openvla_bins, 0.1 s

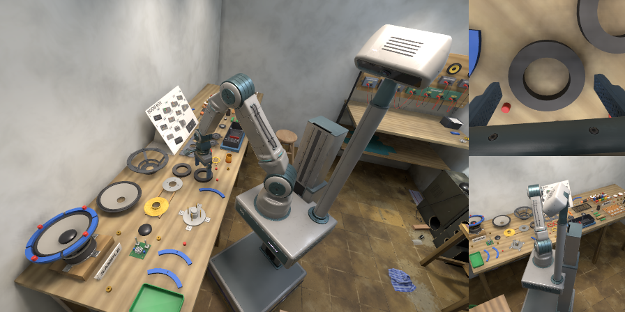R -170 74 1176, -10 78 62, -59 -55 59, 110. Base. Camera 848, 10 -78 -62

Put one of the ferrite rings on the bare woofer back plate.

129 135 133 128 128 128 255 128 128 128
